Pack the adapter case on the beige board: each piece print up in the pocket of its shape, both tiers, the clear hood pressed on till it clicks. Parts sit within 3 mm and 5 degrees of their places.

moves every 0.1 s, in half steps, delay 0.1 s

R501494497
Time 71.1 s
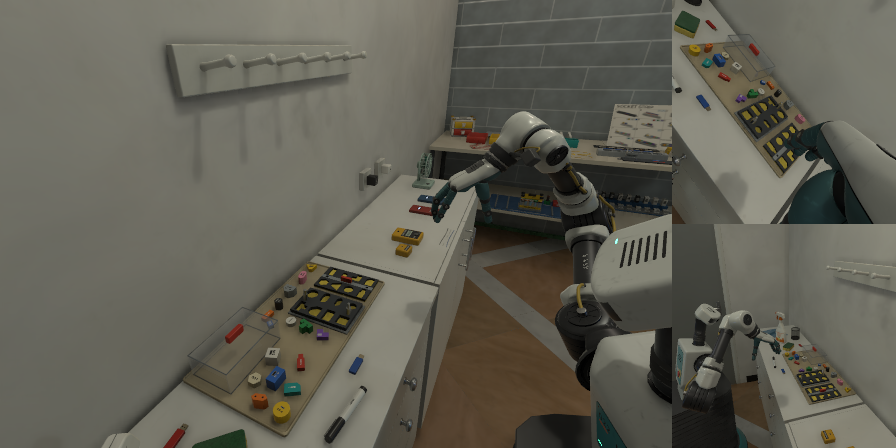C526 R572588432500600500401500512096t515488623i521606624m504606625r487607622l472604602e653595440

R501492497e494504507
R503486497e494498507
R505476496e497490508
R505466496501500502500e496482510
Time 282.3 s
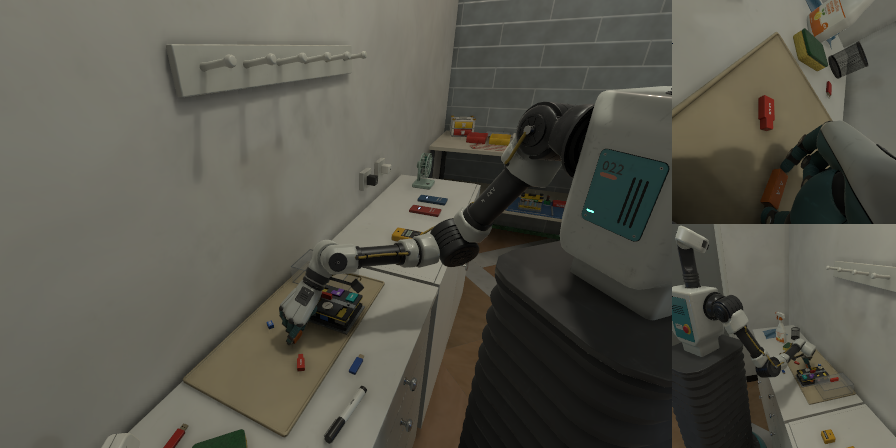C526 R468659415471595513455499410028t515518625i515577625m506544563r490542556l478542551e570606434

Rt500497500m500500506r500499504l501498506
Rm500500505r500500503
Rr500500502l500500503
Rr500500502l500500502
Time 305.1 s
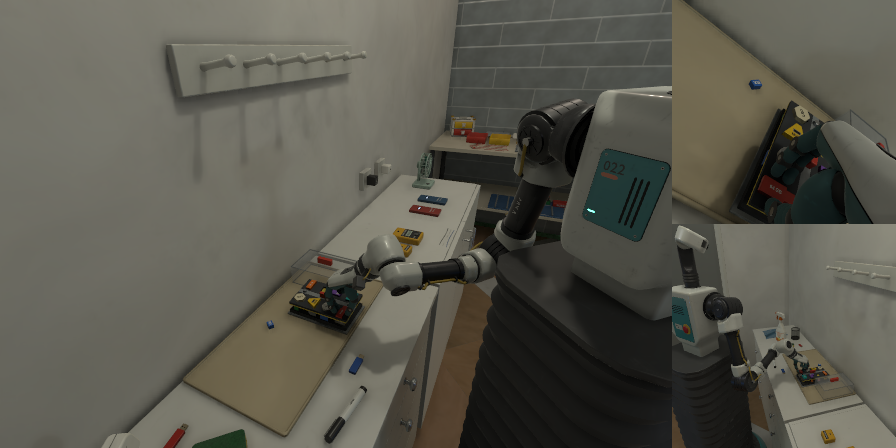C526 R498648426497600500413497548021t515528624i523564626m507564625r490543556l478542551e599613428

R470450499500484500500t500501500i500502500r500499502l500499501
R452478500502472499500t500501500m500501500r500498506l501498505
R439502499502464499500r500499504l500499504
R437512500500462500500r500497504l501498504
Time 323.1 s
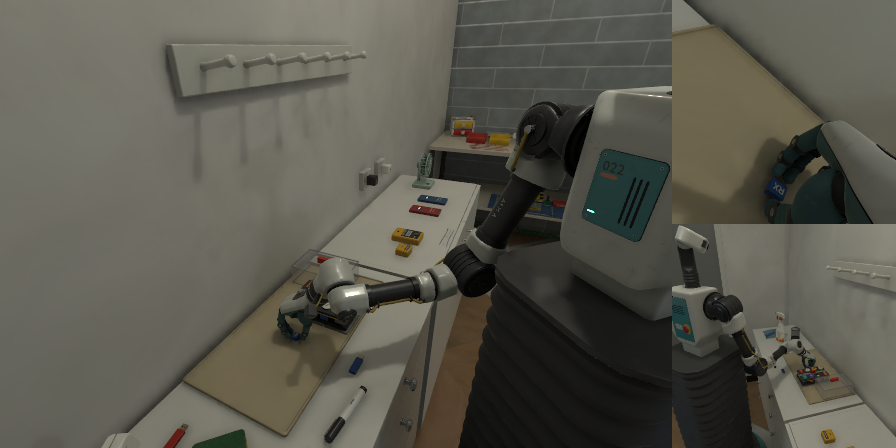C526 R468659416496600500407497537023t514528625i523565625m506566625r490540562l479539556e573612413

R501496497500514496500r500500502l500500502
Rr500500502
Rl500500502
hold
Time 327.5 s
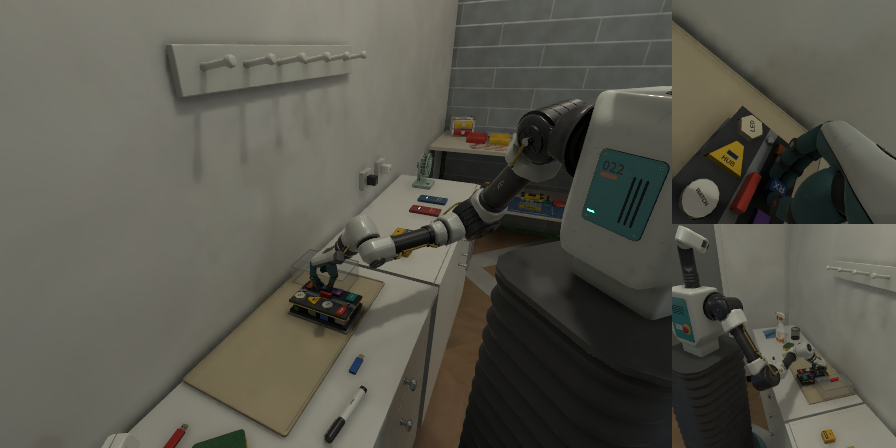C526 R486648451498600501410497543010t515535624i524560625m506560625r490542556l478542551e589599454

Rt501510497i499495498m500494497
Rt500503499i500498499m500498499
Rt500499500i500501500m500501500
Rt500497500i500503500m500503500
Rt500495500i500505500m500505500
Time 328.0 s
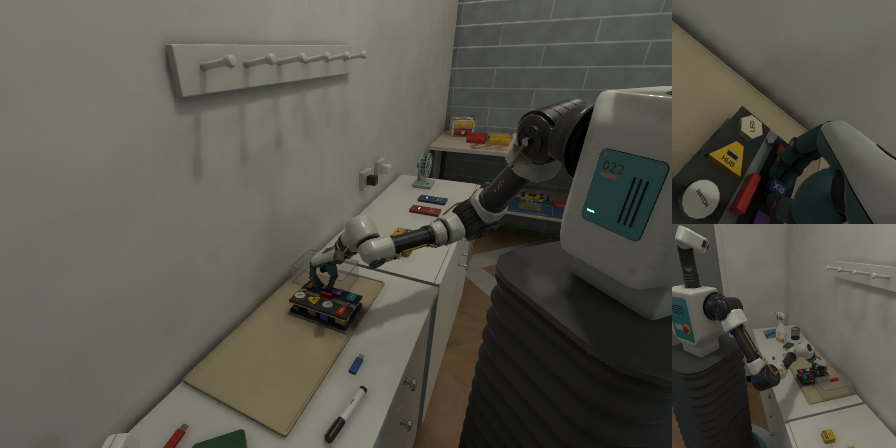C526 R486648451498600501410497543012t515534624i524561625m507561625r490542556l478542551e589599454

Rt500492500i500507500m500507500r500500503l500499504
Rt500492500i500504500r500499504l500499503
Rt500493500m500502500r500498507l501498505
Rr500500504l500500503
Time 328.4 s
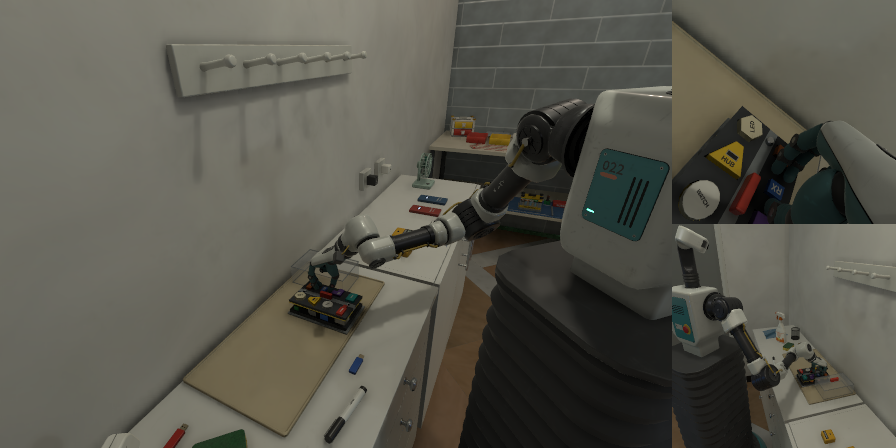C526 R486648451498600501410497543026t515527624i524568625m507568626r490542559l478541553e589599454

Rr500500503l500500503
R501494497r500500502l500500502
R501472497t500497501r500500502
R501450497r500500502l501500501
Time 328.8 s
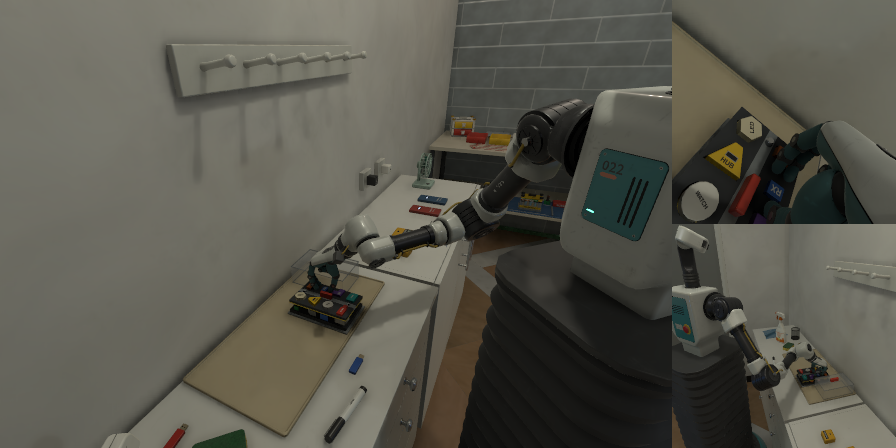C526 R486648451498600501410497543028t515525624i524568625m507568625r490541564l478540557e589599455

R499436498t500501501l501500501
R499438498t500503500r500499501
R501460497l500499501
R501484497
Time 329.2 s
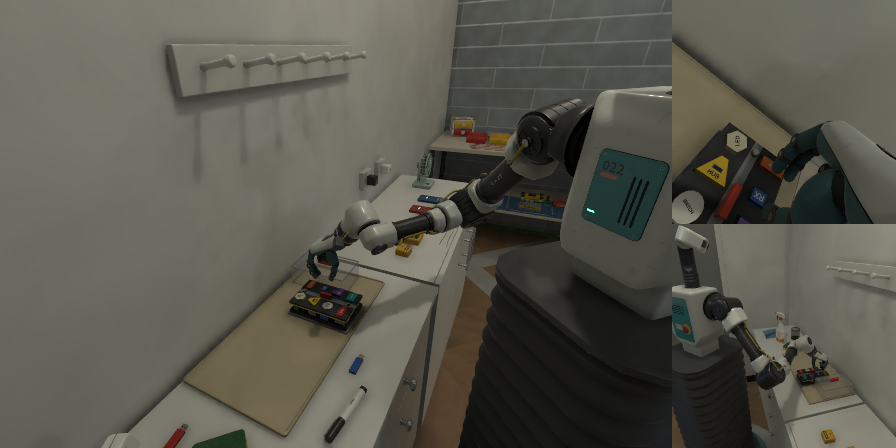C526 R486637451497600501410497543029t515524625i524568625m507568625r490541566l479540559e588593462

hold
hold
hold
B499499500
B494494500
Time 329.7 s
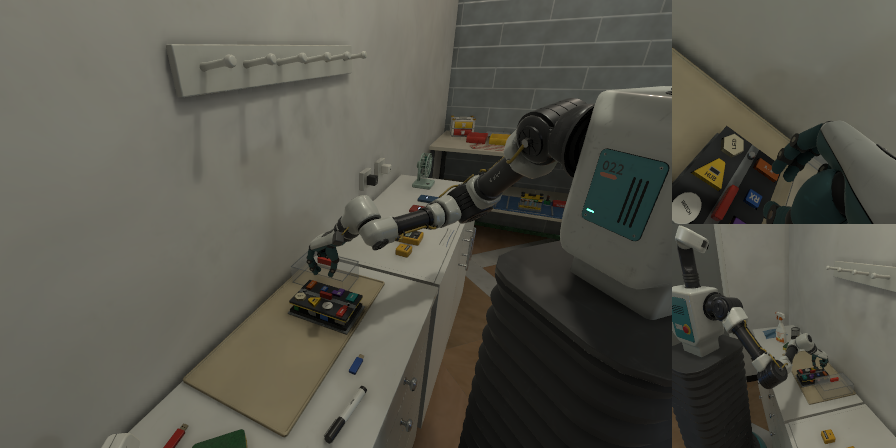C526 R486635451498600501410497543027t515525624i524568625m507568625r490540566l478539559e587591463

B487487500
B481481500
B478477501
B476475501
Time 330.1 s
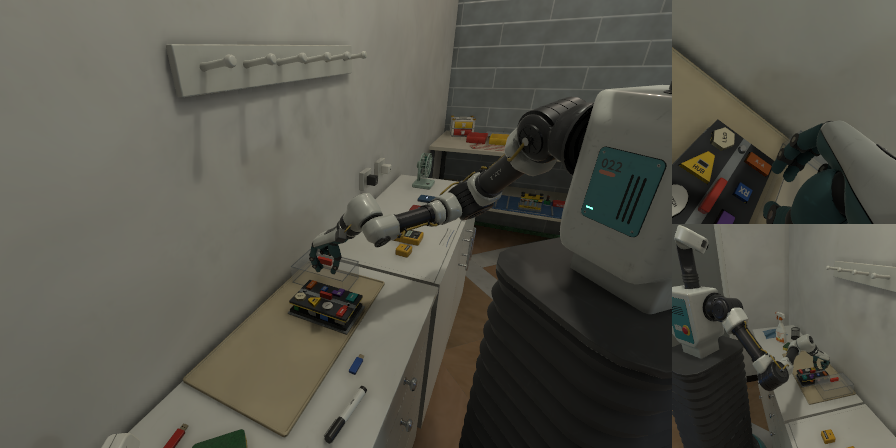C526 R489635456498600501410498543027t515525624i524568625m507568625r490540566l478539559e591591470

B476475500
B479478500
B484483500
B490490500
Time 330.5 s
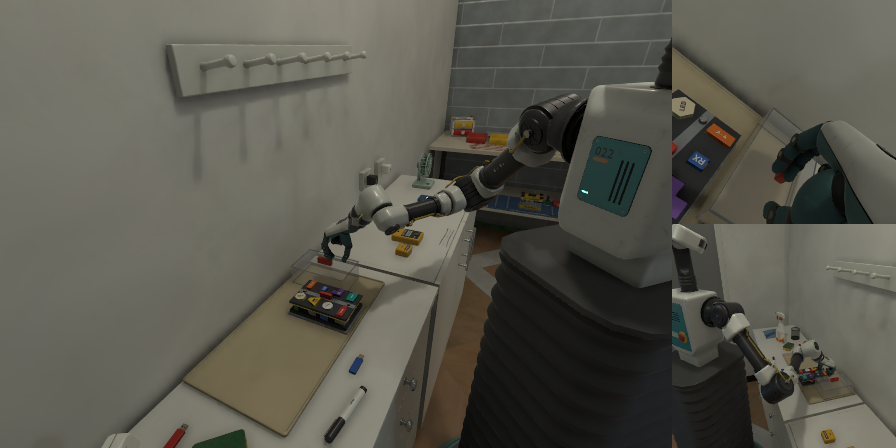C526 R497635471497600501410497543027t515525624i524568625m507568625r490540566l478539559e598591483

B496496500
hold
hold
hold
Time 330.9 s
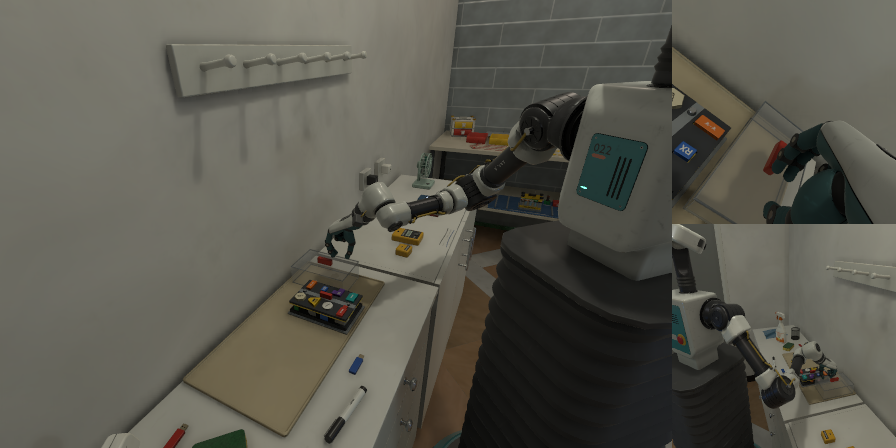C526 R498635473497600501410497543027t515525624i524568625m507568625r490540566l478539559e599592485

hold
hold
hold
hold
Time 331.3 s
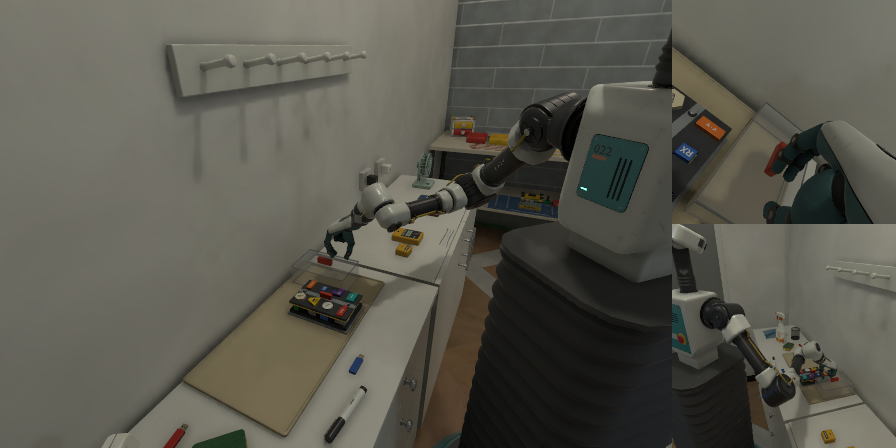C526 R498635473498600501410497543027t515525624i524568625m507568625r490540566l478539559e599591486

hold
R497488497500488500500
R492482501500476500500
R491486504502468499500
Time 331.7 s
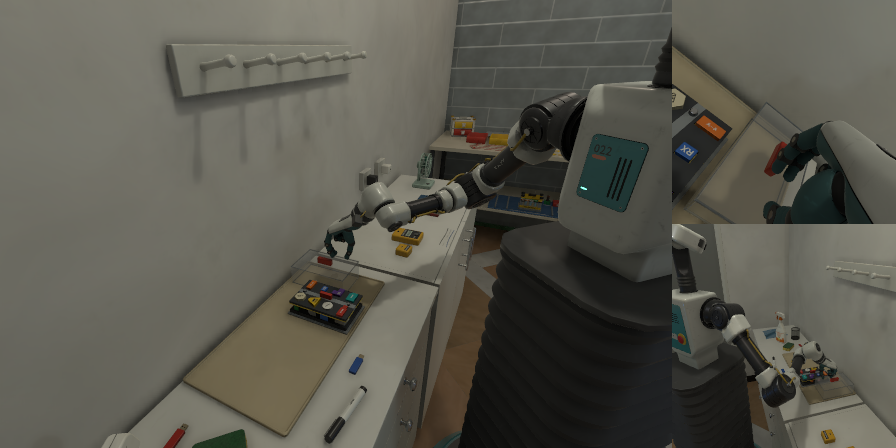C526 R498635473497600501409497540027t515525624i524568625m507568625r490540566l478539559e599590487

R491496504500464500500
R491502504500462500500
R488500503500460500500
R487500501500460500500
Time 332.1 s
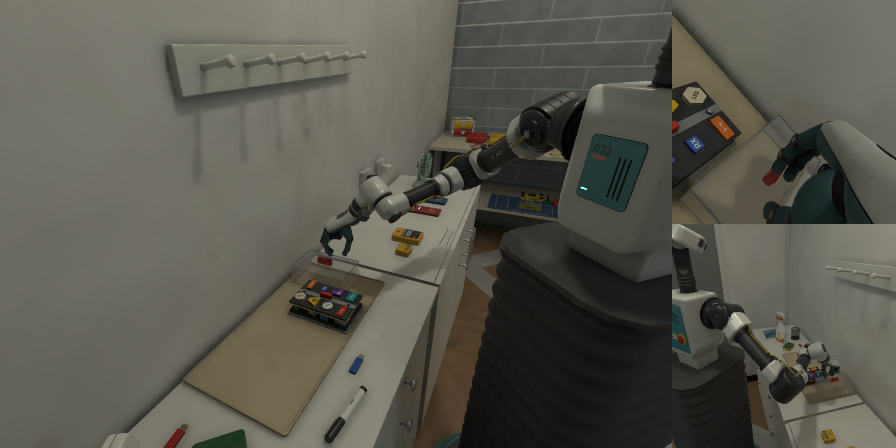C526 R496634474498600501401498516027t515525624i524568625m507568625r490540566l478539559e598579496

R488502503501460497500
R490502502501462497500
R488500503500462500500
R488500503500460500500
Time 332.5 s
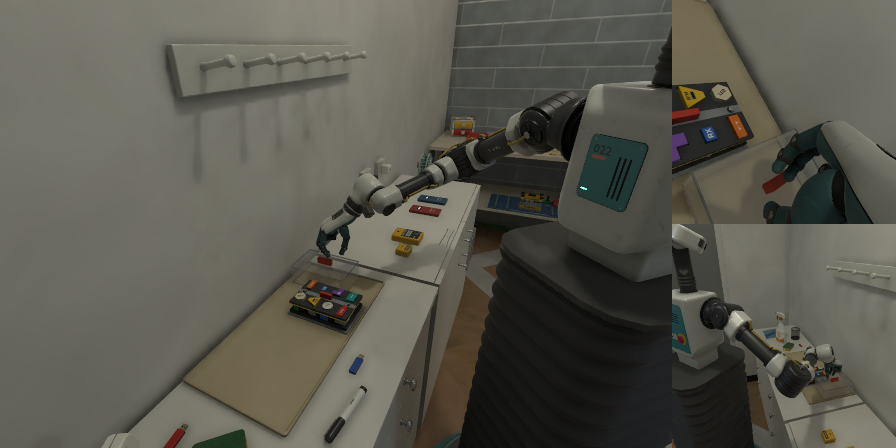C526 R494635475499600501401499487027t515525624i524568625m507568625r490540566l478539559e595572499

R490500502500460500500
R490502502500462500500
R491500504500462500500
R490500502502460499500
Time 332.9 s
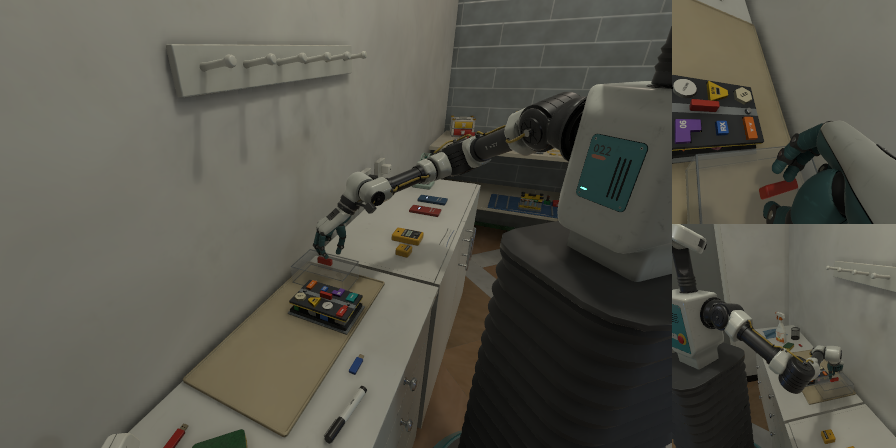C526 R491636476499600500408499460027t515525624i524568625m507568625r490540566l478539559e591570500

R490500502502460499500
R490502502500460500500
R490502502500460500500
R490500502502460499500
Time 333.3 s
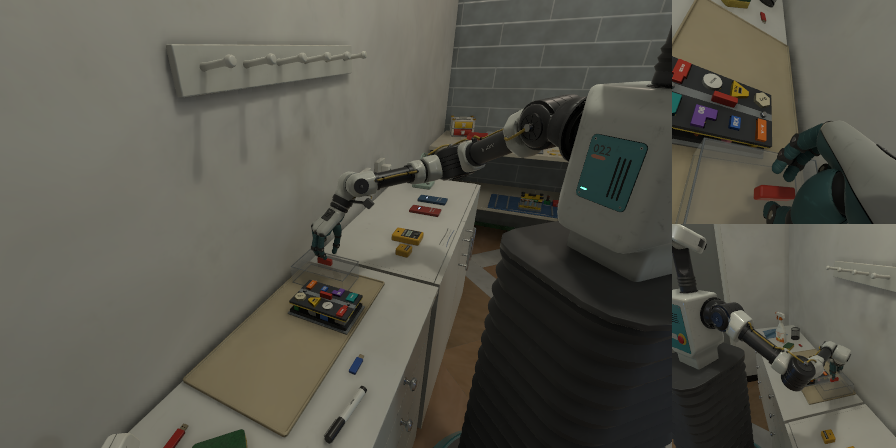C526 R489636477499600500423499436027t515525624i524568625m507568625r490540566l478539559e585574496

R490500502502460499500
R490500502502460499500
R492500501499464498500
R496498500500476500500
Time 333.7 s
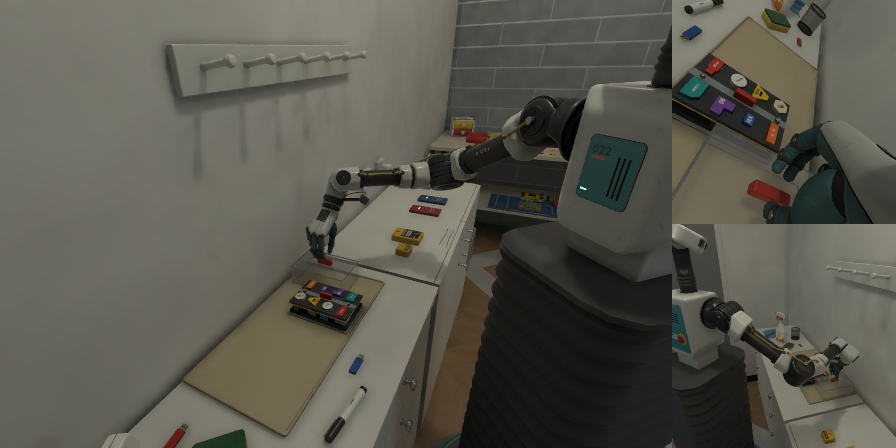C526 R487637478499600500444500417027t515525624i524568625m507568625r490540566l478539559e576579489

R499498498
hold
hold
hold
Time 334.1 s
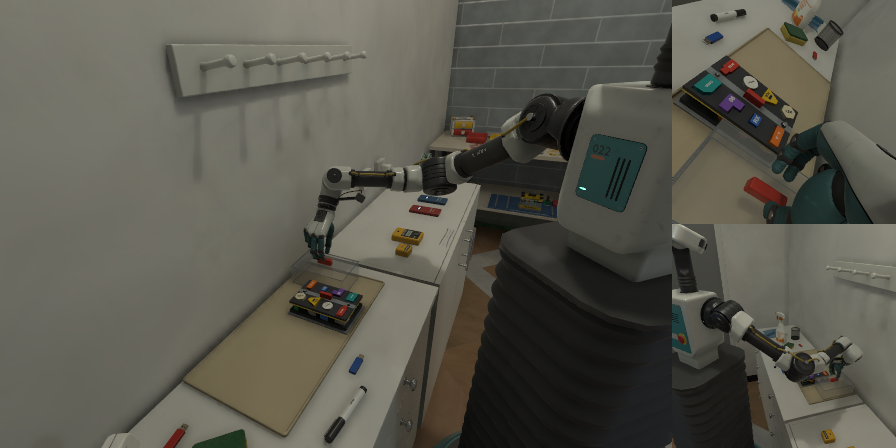C526 R486638478500600500454500411027t515525624i524568625m507568625r490540566l478539559e572580485

hold
R504496498
hold
hold
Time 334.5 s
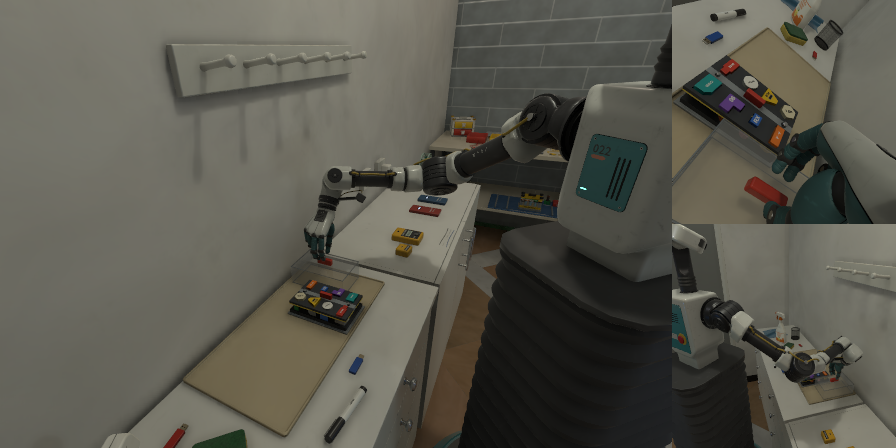C526 R486638478499600500453500412027t515525624i524568625m507568625r490540566l478539559e572580485

hold
R504512498
R502528499
R501530497499500498500
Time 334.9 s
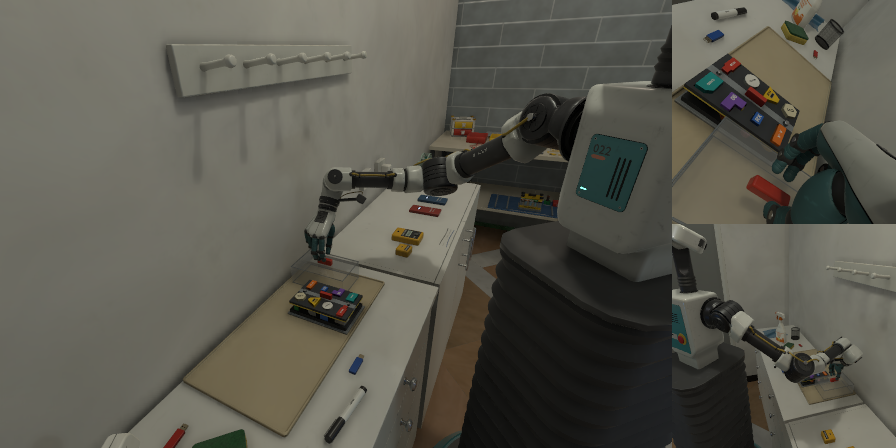C526 R486640479499600500453500412027t515525624i524568625m507568625r490540566l478539559e572580485

R501522497
hold
R504500498
hold
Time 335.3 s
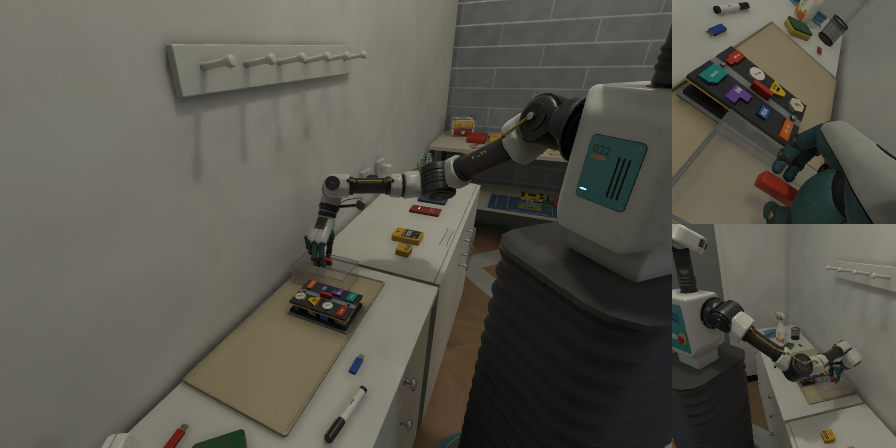C526 R486644478500600500453500412027t515525624i524568625m507567625r490540566l478539559e571582482

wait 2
Rt500505500i499496500m500495500
hold
Rt500505500i500496500m500494500
Rt500505500i500496500m500494500
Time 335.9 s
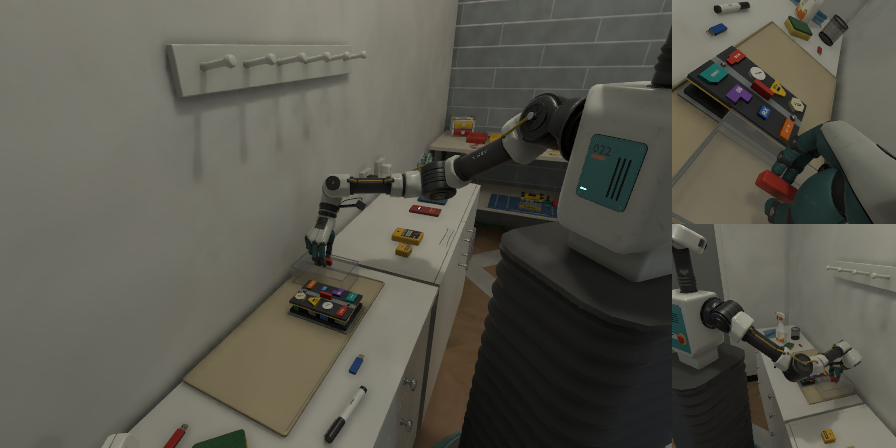C526 R486644479500600500453500412020t515529625i523564625m507563625r490540566l478539559e571582482

R501498497t500505500i500496500m500494500
Rt500506499i500496500m500499499
Rt500501499i500496500
Ri500495500
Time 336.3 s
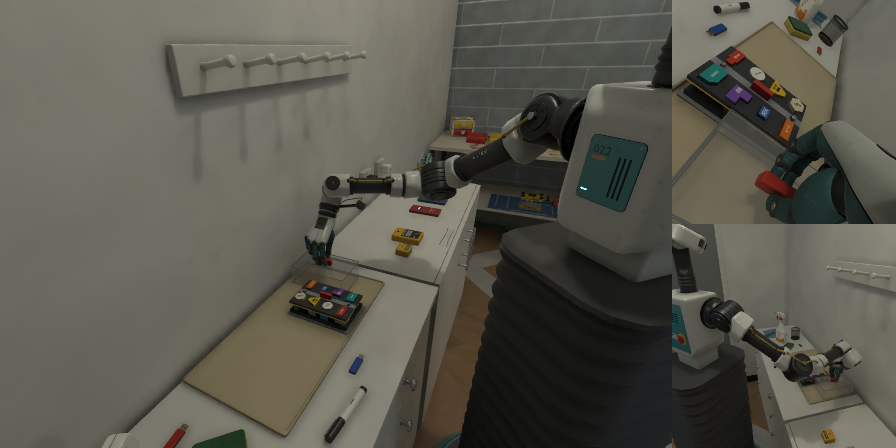C526 R486644478500600500453500412012t515533625i524560625m507560625r490540566l478539559e571582482

Rt501505499i500499499m499496499
Rt501511497i499497498m499494498r500500498l501500498
Rt501516496i499495498m499493498r500500497
Ri499494498r500500497l501501497
R502478499m500493497r500500497
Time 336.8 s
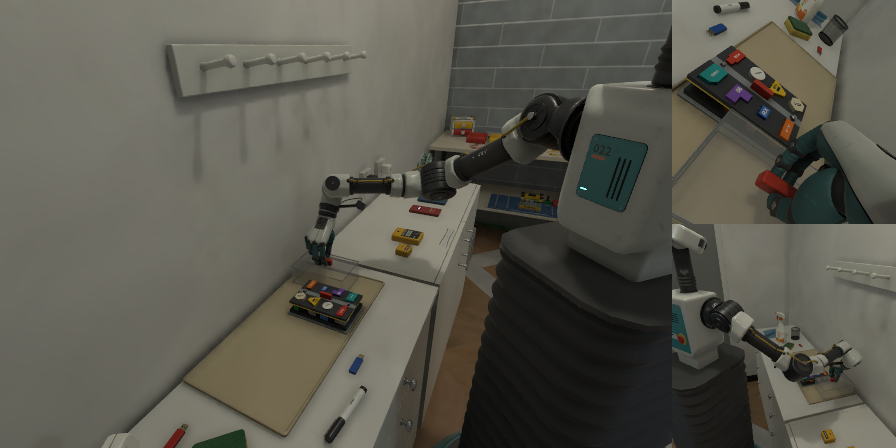C526 R486644478500600500453500412010t515534624i524559625m506559625r490540564l479539558e571582482

R501446497m500492497r500500497l500500498
R502418488r500500497l500500498
R503406471
R506416446r500501497l500501498
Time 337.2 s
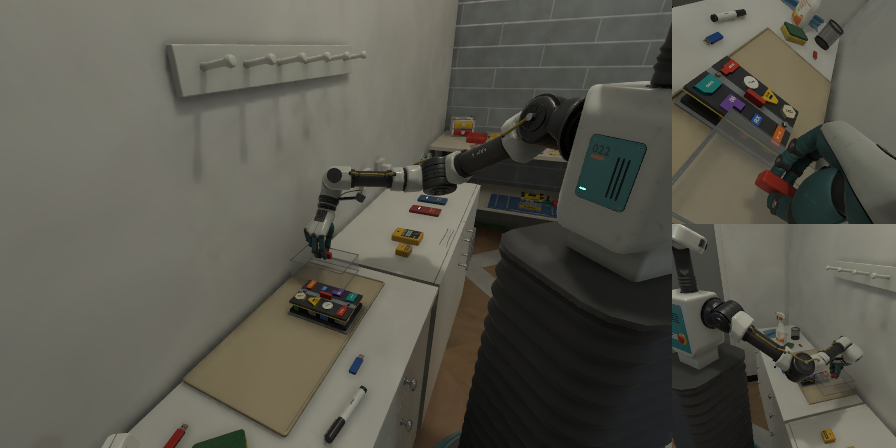C526 R486635478500600500453500412009t515535624i524559625m506559625r490540561l479540555e573579486

R506440420
R506464403r500501498l500501498
R505474396
R505482396r500501498l500501498
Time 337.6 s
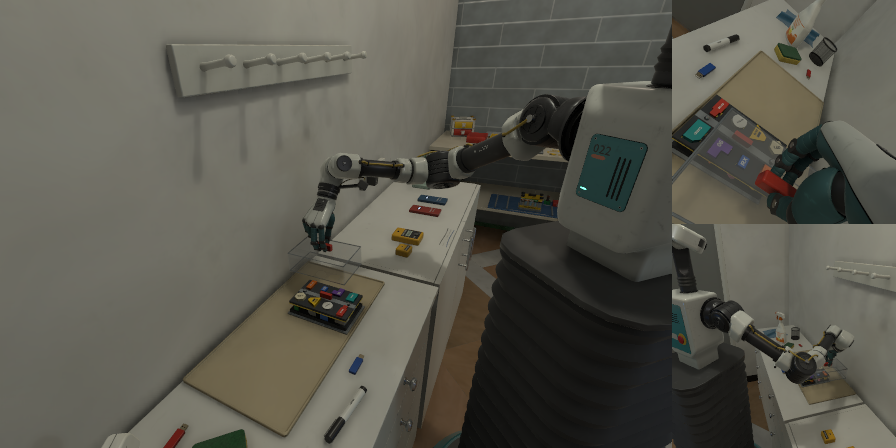C526 R487623463500600500453500412009t515535624i524559625m506559626r490541558l479541553e575578489

R505490396
R505514416498500501500
R504550451r499501499
R503556481
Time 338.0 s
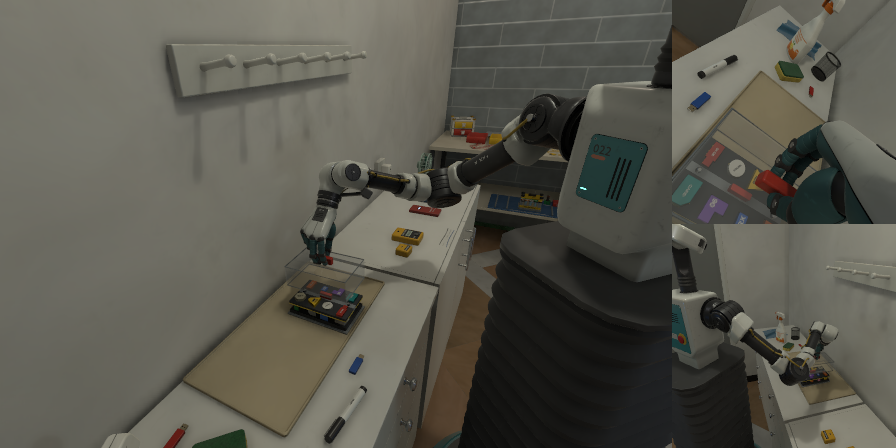C526 R487622443500600500453500412009t515535624i524559625m506559626r490542556l478542551e574588478

R502530495
hold
hold
hold
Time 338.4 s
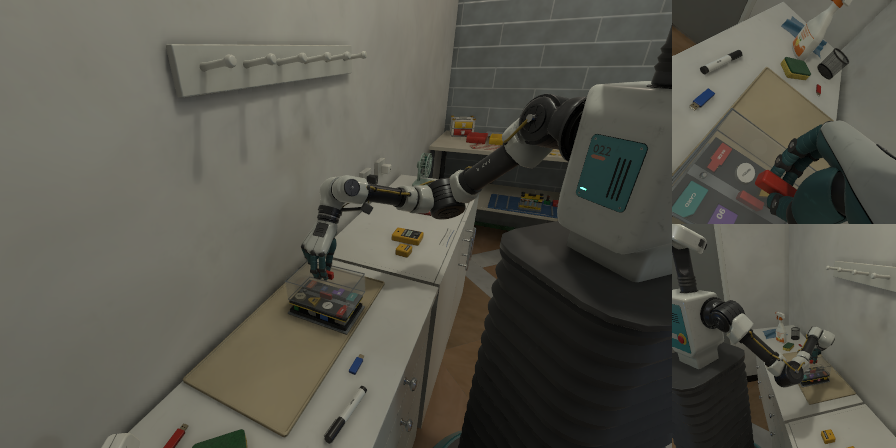C526 R488630441500600499453499412009t515535624i524559625m506559626r490542556l478542551e575593474

R504500498501500502500
R503504501502500506500
R503506501
R502506499
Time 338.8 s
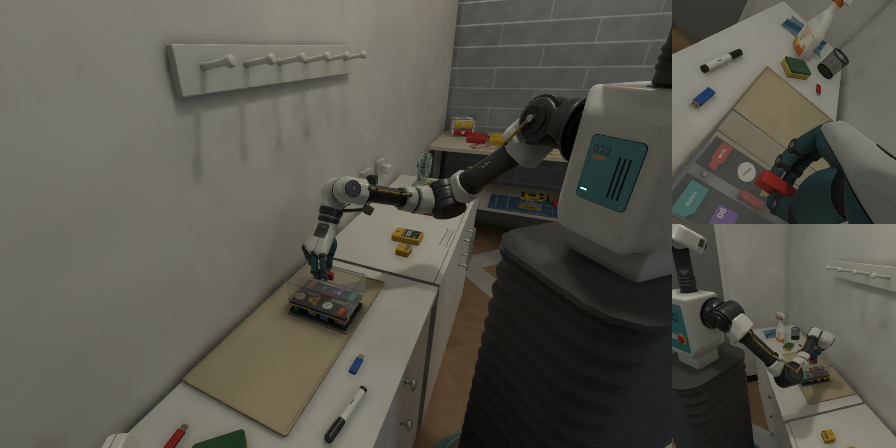C526 R488631441499600500453499412009t515535624i524559625m506559626r490542556l478542551e576593474

R501510497
R501510497
hold
hold
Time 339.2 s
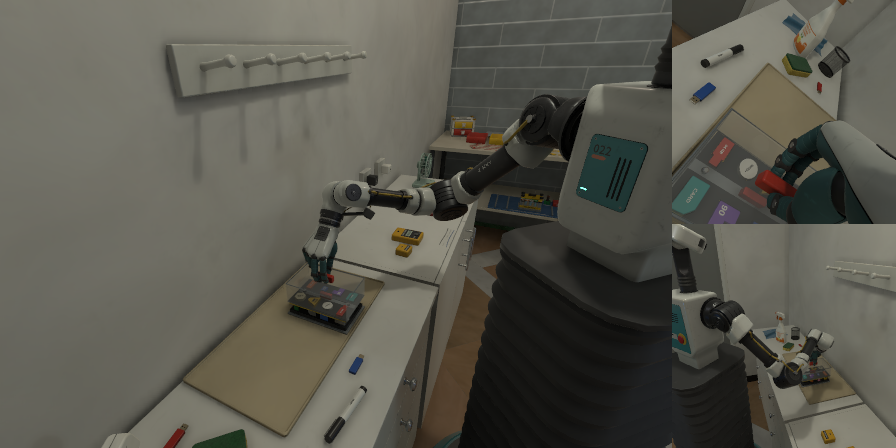C526 R488633441498600500453499412009t515535624i524559625m506559626r490542556l478542551e576594473

hold
R502504499502500499500t501513496m499491496r500501500
R501514497
R501518497
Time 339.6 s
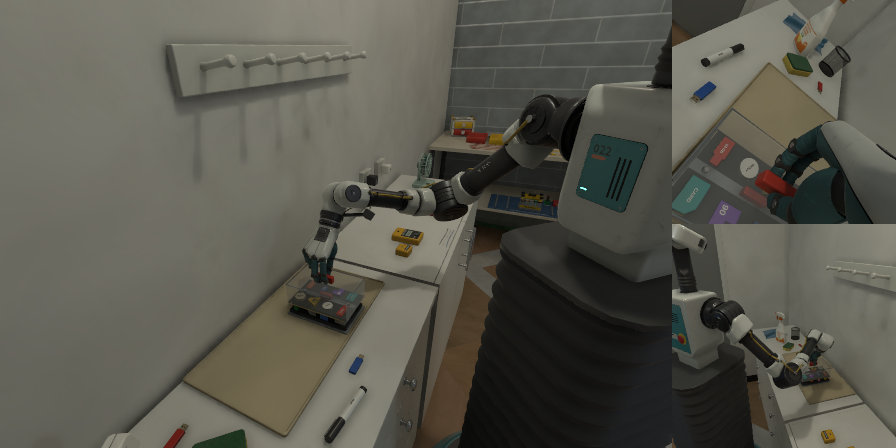C526 R488634441498600501453500412009t515535624i524559625m506559625r490543556l478542551e576594473

R501516497501500502500
R502516499
R504514498
R502512499
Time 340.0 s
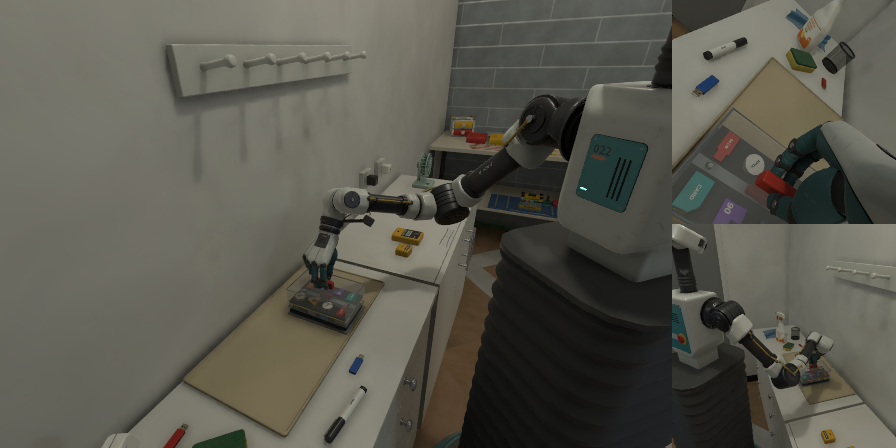C526 R487639441498600501453500412009t515534625i524559625m506558625r490543556l478542551e576596471

R502510499
hold
hold
R501496497
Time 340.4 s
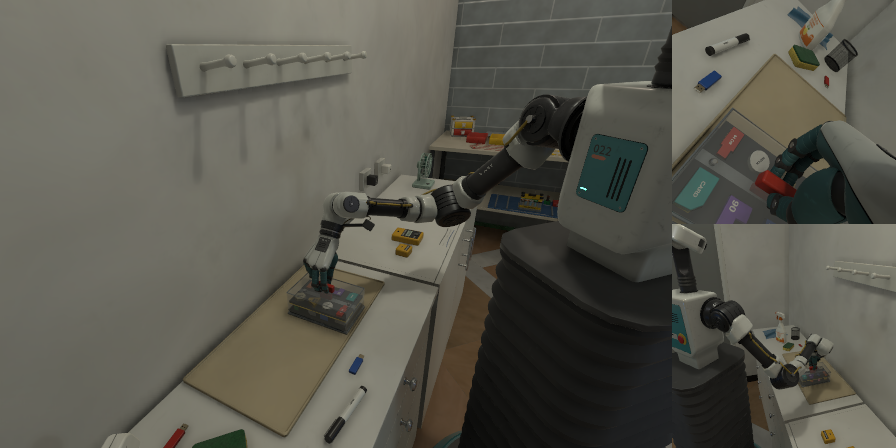C526 R488641441498600501453500412009t515534625i524559625m506558625r490543556l478542551e577597470

hold
hold
R502500499
R502504499
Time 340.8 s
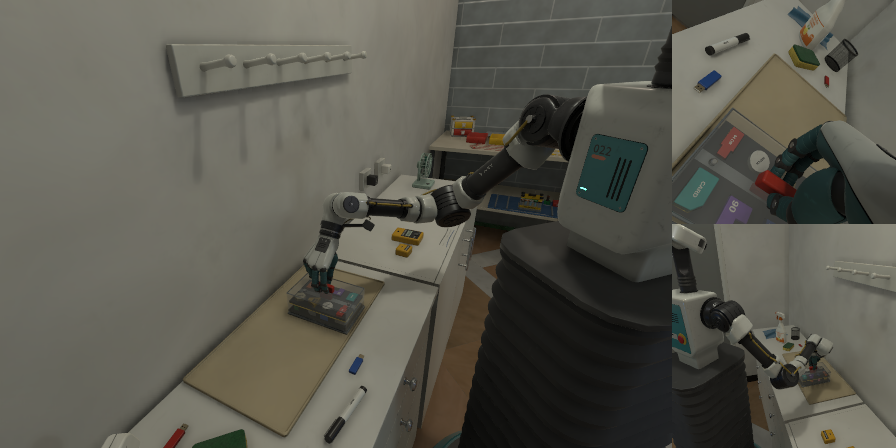C526 R488641441498600501453500412009t515534625i524559625m506558625r490543556l478542551e577597470

R502510499
R504514498
R504522498
R504528498
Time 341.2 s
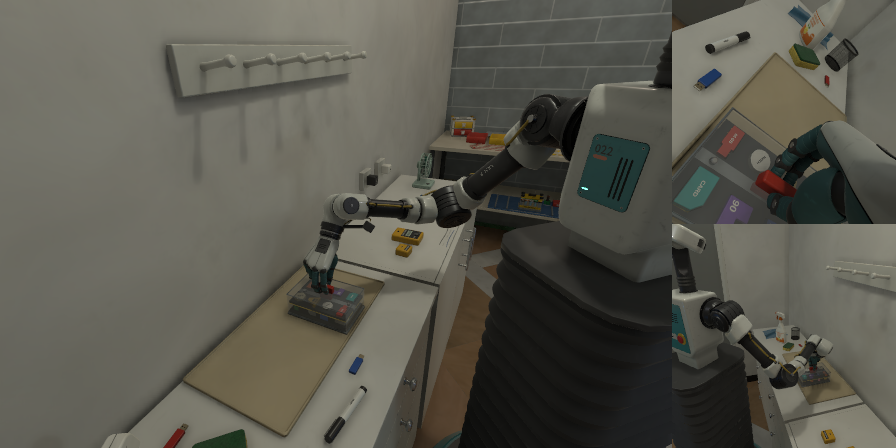C526 R487642441497600501453500412009t515534624i524559625m506558625r490543556l478542551e577597469

R502534499t502514495m500493497
R502538499
hold
R504536500
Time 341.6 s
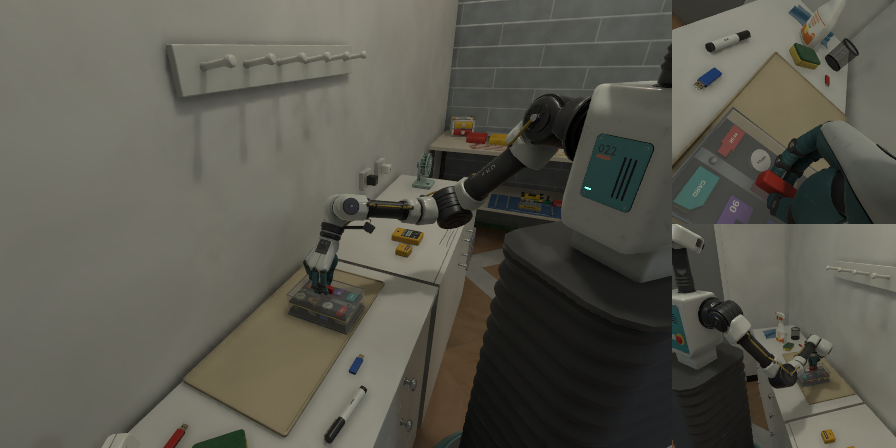C526 R487643441496600502453500412009t515534624i524558625m506558625r490543556l478542551e576597468

R504528500
R504518500
R504508500
R504500500
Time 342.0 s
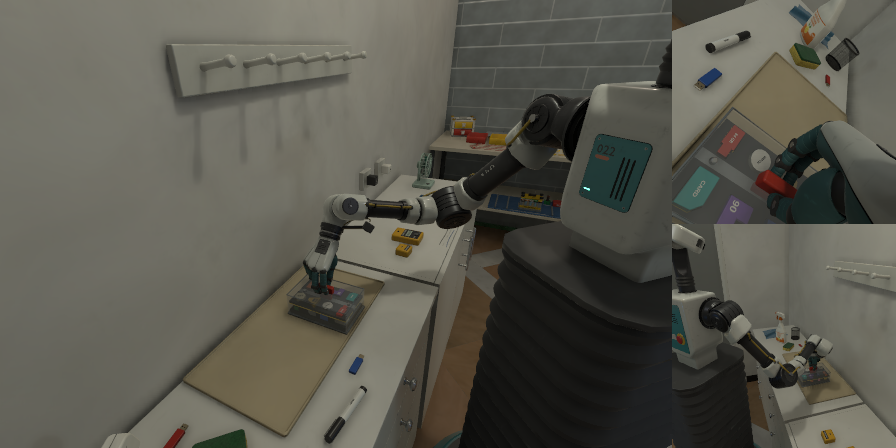C526 R487642441497600501453500411009t515534624i524559625m506558625r490543556l478542551e576597468

R504494498
R504490498
R504490498
R504490498
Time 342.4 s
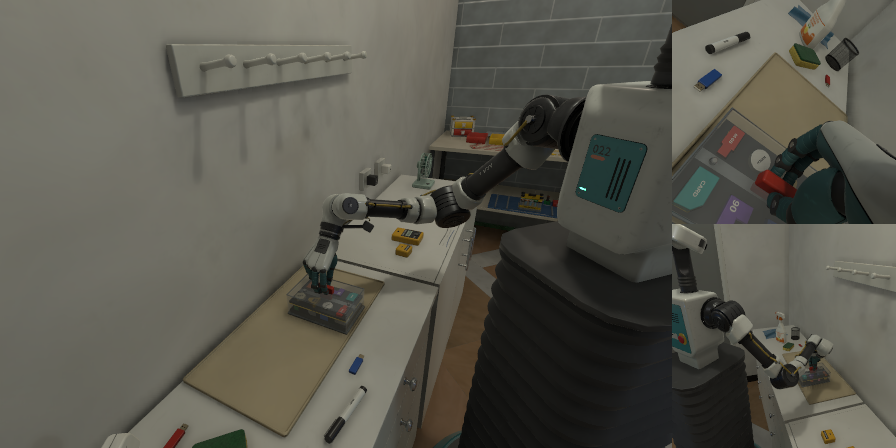C526 R487642441498600501453500412009t515535624i524559625m506559626r490543556l478542551e577597469

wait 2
Rt501507498i499497499m500496498
Rt501500500i500499500m500499500
Rt500498500i500502500m500502500
Rt500496500i500504500m500504500
Rt500490500i500510500m500511499r500499502l500499501
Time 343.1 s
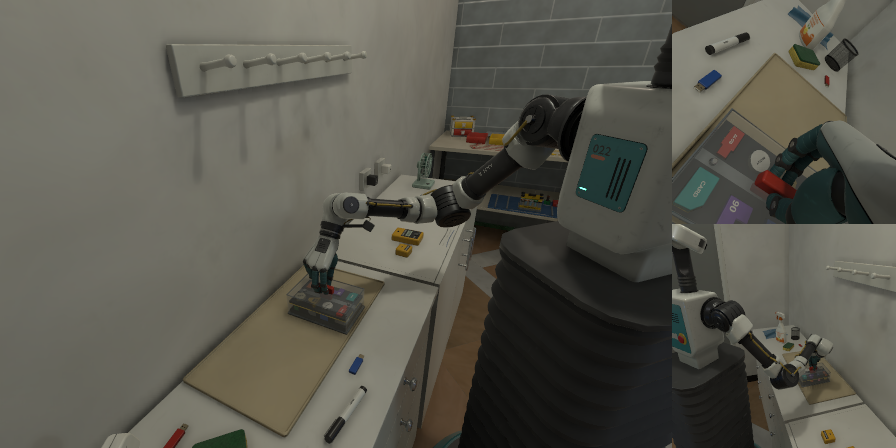C526 R488642441498600501453500412013t515533624i524561625m506561626r490543556l478542551e577597470

Rt500479500i500522500m500522499r500496504l501497503
Rt500480500m500520499r500499505l501498505
Rm500512500r500499503
Rr500501504l500500502
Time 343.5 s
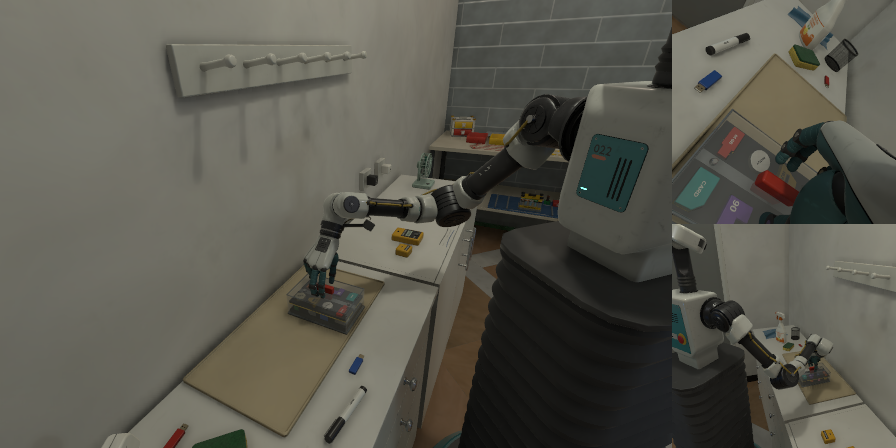C526 R488641441498600501453500412055t515513624i524582625m506583625r490541560l479539555e577597470

Rr500501503l500500502
Rr500501503
Rr500500502l501500502
hold
Rr500499501l500500502
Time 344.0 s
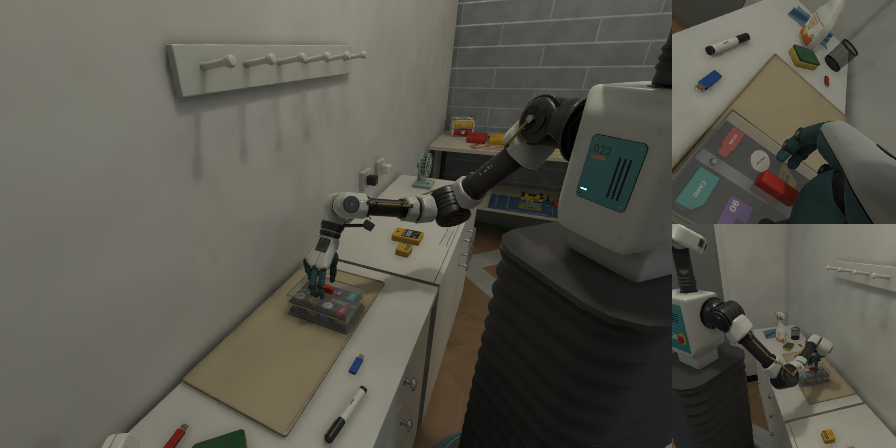C526 R488641441498600501453500412060t515509624i524584625m507584625r490541564l479539558e577597470

R503480497r500499501
R505452496l500500501
R518432491
R542430476
